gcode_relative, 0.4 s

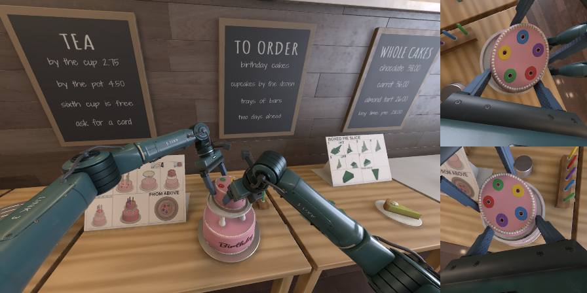R 513 32 222, 43 34 -84, 64 -77 2, 87. L 562 105 223, -15 -40 -91, -95 31 2, 89. Base. Camera 120 17 575, 90 17 -40, 19 -98 0

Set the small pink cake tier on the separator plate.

T1 G91 G1 X-1.8 Y-2.0 Z0.0 A0.0 B0.0 C-0.3 S108.0
T2 G91 G1 X1.3 Y2.7 Z-0.1 A-0.1 B0.3 C0.5 S109.6
